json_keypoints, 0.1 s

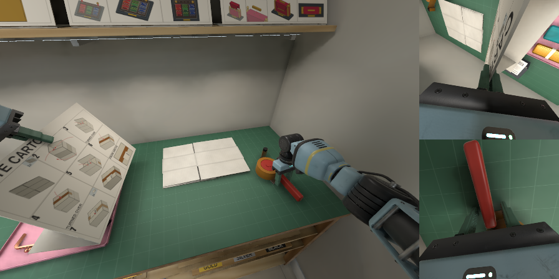R 562 -373 20, -17 -6 -98, -30 95 0, 50. L 519 456 340, 42 -43 -80, -7 86 -50, 3. Base. Camera 137 -5 625, 78 -4 -62, -6 -100 0
{"right": {"points": [582.2, -366.2, 138.6, 572.5, -406.1, 20.5, 551.3, -339.5, 20.4]}, "left": {"points": [467.8, 507.5, 435.8, 517.9, 465.9, 334.4, 519.4, 446.2, 345.8]}, "base": [0.0, 0.0, 0.000]}

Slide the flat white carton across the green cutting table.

{"right": {"points": [581.1, -366.1, 145.6, 571.4, -406.0, 27.5, 550.4, -339.4, 27.4]}, "left": {"points": [467.3, 507.9, 436.8, 517.6, 464.6, 336.4, 519.0, 447.4, 346.5]}, "base": [-0.1, 0.1, 0.000]}
